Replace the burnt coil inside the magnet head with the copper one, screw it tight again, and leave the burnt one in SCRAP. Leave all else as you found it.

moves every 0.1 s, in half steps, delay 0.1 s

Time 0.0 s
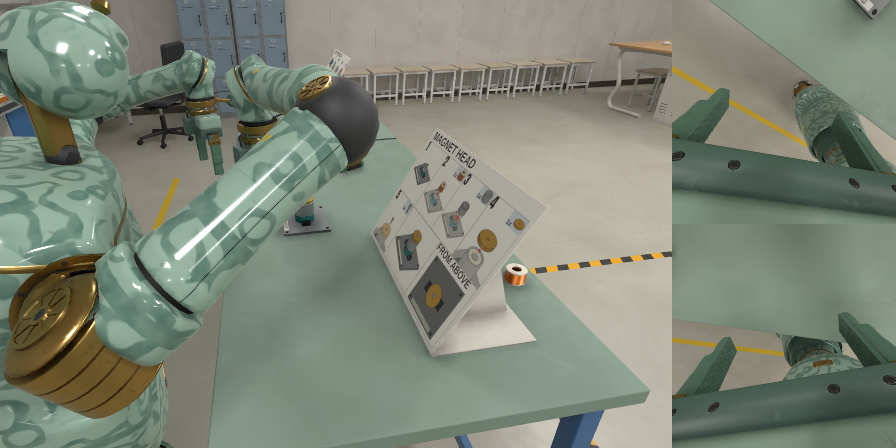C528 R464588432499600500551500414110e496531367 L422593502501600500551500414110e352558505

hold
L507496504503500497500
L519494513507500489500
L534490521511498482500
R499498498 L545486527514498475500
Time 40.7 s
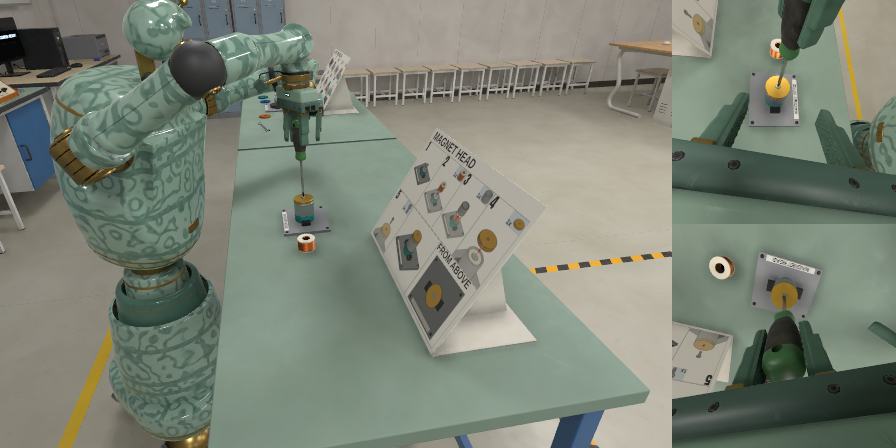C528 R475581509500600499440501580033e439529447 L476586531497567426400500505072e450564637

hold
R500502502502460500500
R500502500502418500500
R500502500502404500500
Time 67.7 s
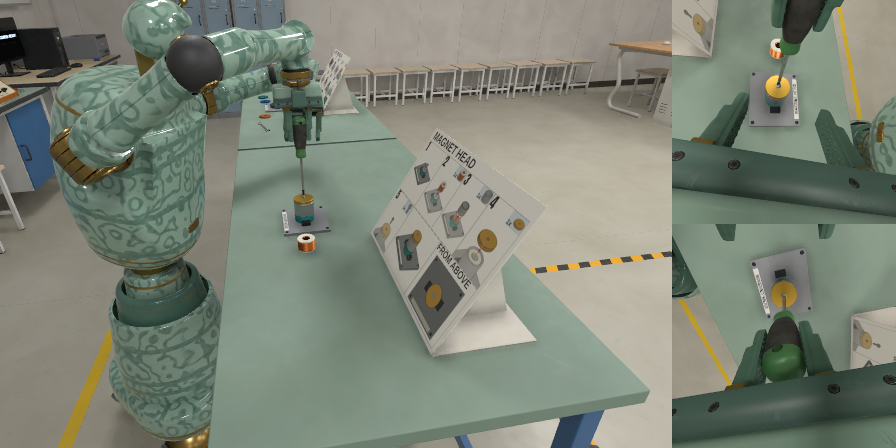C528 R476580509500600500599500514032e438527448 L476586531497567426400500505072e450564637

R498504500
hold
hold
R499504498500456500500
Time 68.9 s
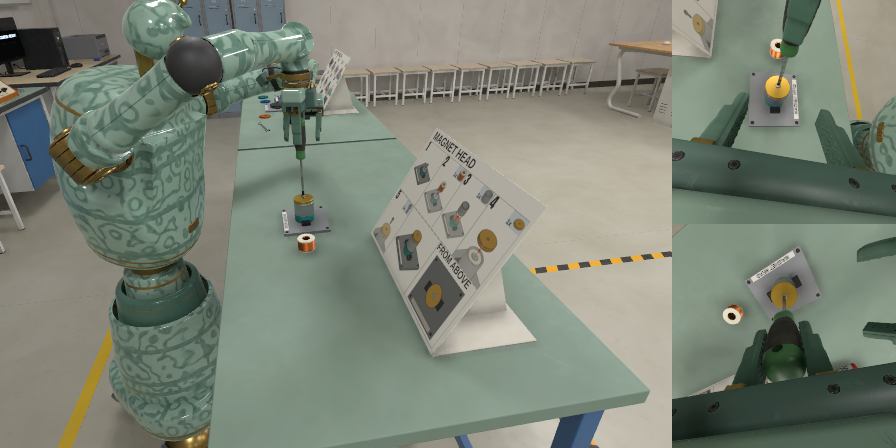C528 R475580509499600500505500600032e438527447 L476586531497567426400500505072e450564637

R500504498500396500500
R499504498500394500500
R500504498500394500500
R500504498500394500500
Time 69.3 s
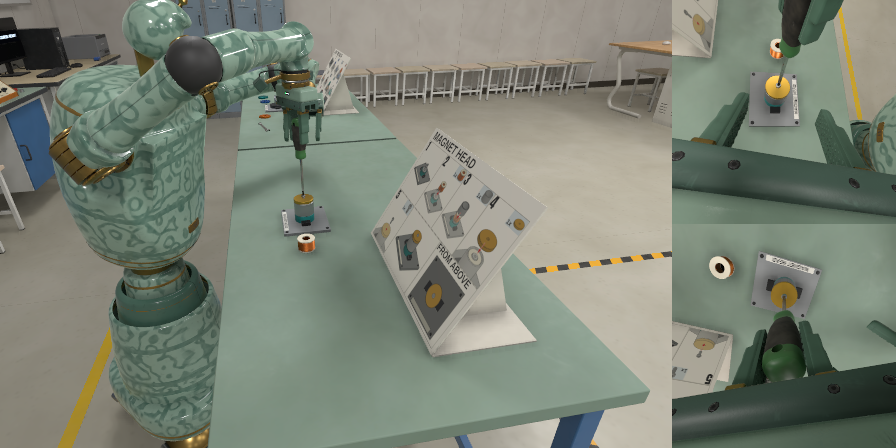C528 R475580509500600500433500574032e438527447 L476586531497567426400500505072e450564637

R500504498500394500500
R500504498500394500500
R500504498500394500500
R500504502498396500500
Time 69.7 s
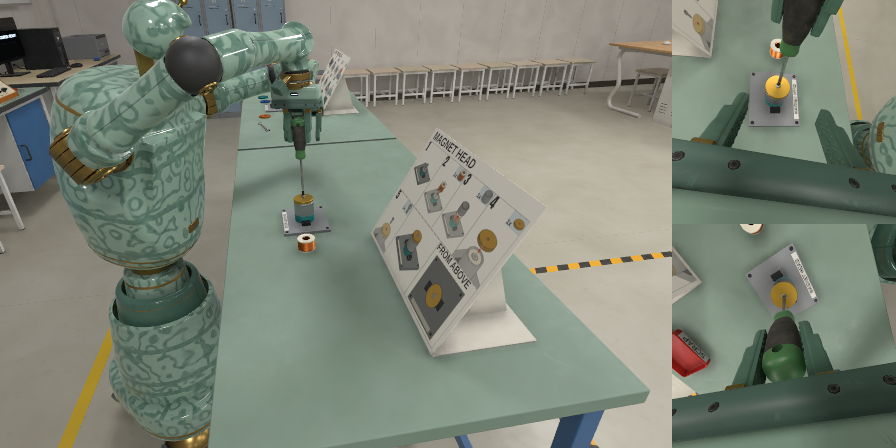C528 R475580509500600500400500505032e438527446 L476586531497567426400500505072e450564637

R500504502498394500500
R500504500500394500500
R502504500500396502500
R498504500500396500500
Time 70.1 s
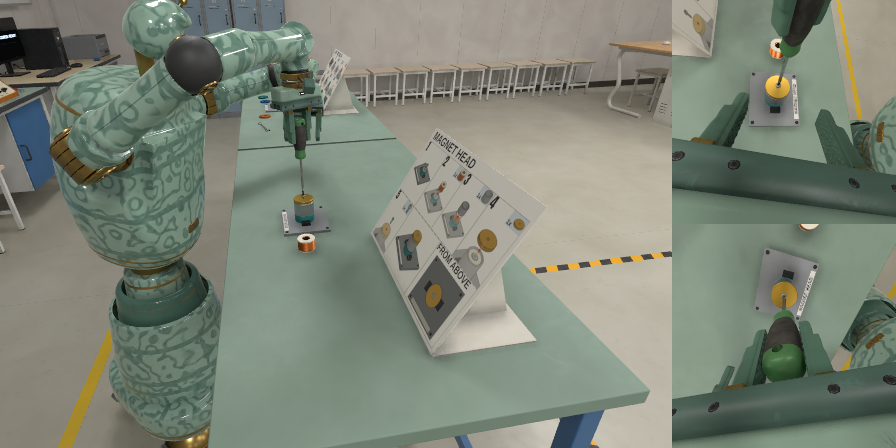C528 R476580509500600500426500433032e438527447 L476586531497567426400500505072e450564637

R498504500500394500500
R499504498500392500500
R500502500500400502500
R500496502498438501500
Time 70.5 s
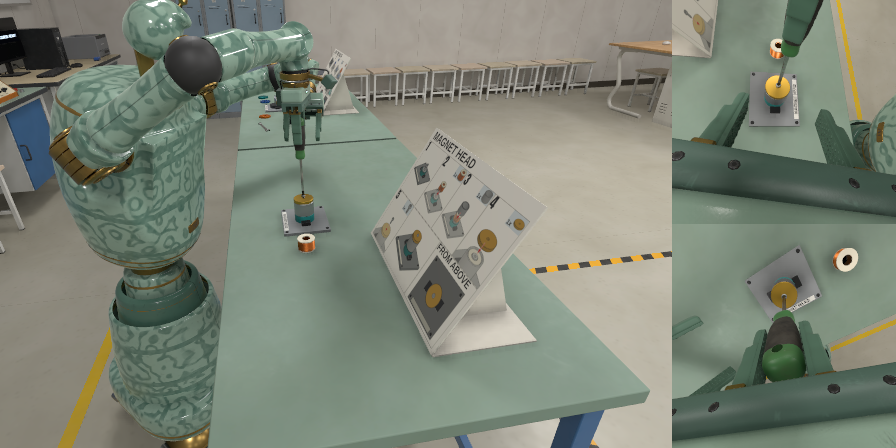C528 R476580509500600501494501400032e438527446 L476586531497567426400500505072e450564637

R498490501498484500500
R499490498500538500500
R500494500500582500500
R500498500500600500500
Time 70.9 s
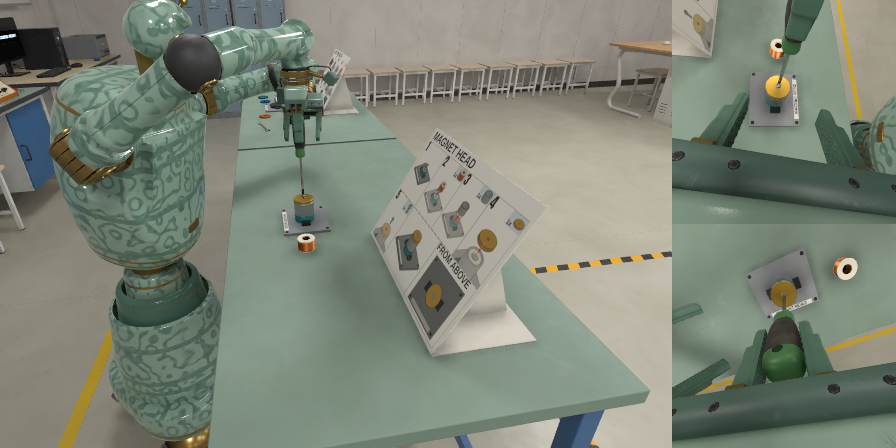C528 R476579509500600500490500401032e438526447 L476586531497567426400500505072e450564637

R498500500500602498500
R496498499500604498500
R496498499500604498500
R497498497502602499500
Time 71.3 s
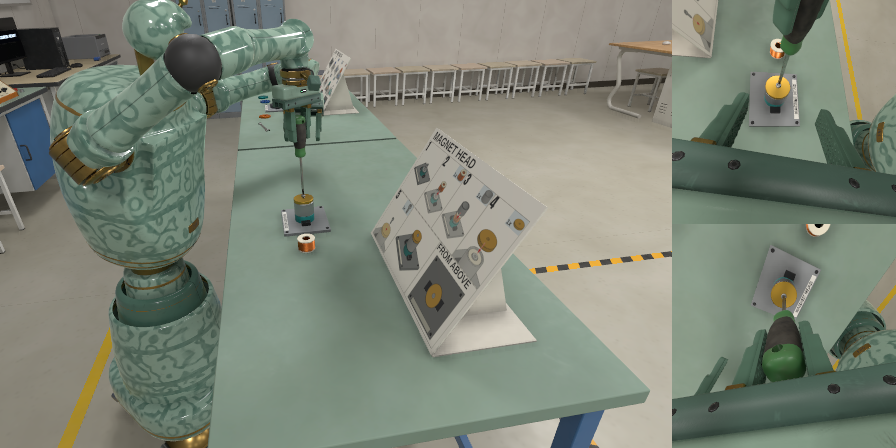C528 R475579509500600500423500436032e437526447 L476586531497567426400500505072e450564637

R500500498502604500500
R500498502500604500500
R500498502500602500500
R496498499500602498500
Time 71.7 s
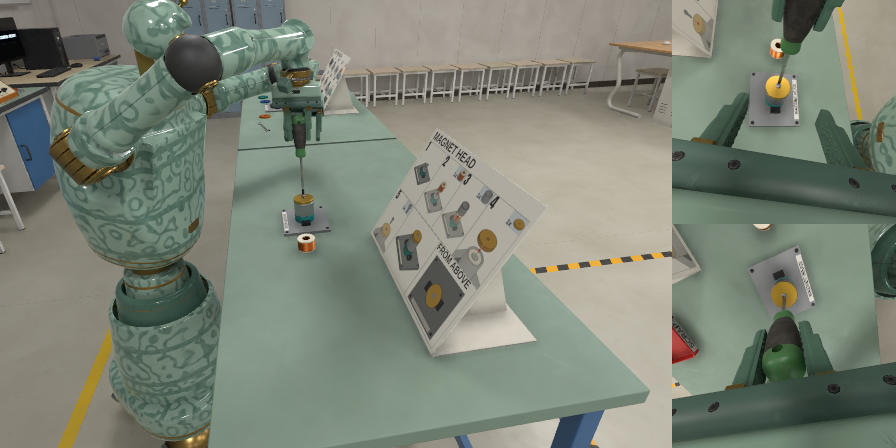C528 R476579509500600500400500510032e438527447 L476586531497567426400500505072e450564637

R496500499500604498500
R500498500500604500500
R500498502500602500500
R500498500500604500500
